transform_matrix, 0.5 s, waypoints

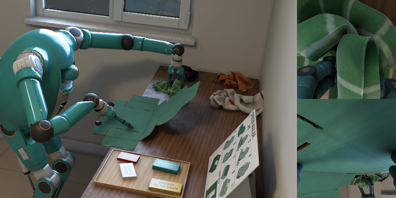R 433 -37 838, 43 64 -63, -81 58 4, 126, tips 0 -76 145, 12 74 146, -12 74 147. L 620 415 851, 1 -1 -100, 100 1 1, 2, tips 0 14 144, 12 -5 146, -12 -5 145. Base. Camera 914 -1797 1787, -18 89 -41, 97 23 7
right matrix: -0.394 -0.814 0.428 0.433 -0.499 0.580 0.644 -0.037 -0.772 0.040 -0.634 0.838; gripper: 0.126; thumb: 0.000 -0.076 0.145; index: 0.012 0.074 0.146; middle: -0.012 0.074 0.147
left matrix: -0.005 1.000 0.008 0.620 1.000 0.005 -0.009 0.415 -0.009 0.008 -1.000 0.851; gripper: 0.002; thumb: 0.000 0.014 0.144; index: 0.012 -0.005 0.146; middle: -0.012 -0.005 0.145
base: 0.000 0.000 0.000

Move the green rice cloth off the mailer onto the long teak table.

right matrix: -0.423 -0.814 0.397 0.431 -0.492 0.575 0.654 -0.036 -0.761 0.081 -0.644 0.828; gripper: 0.118; thumb: 0.000 -0.069 0.148
left matrix: -0.004 1.000 -0.003 0.621 1.000 0.004 -0.014 0.415 -0.014 -0.003 -1.000 0.850; gripper: 0.084; thumb: 0.000 0.053 0.146; index: 0.012 -0.050 0.147; middle: -0.012 -0.046 0.148
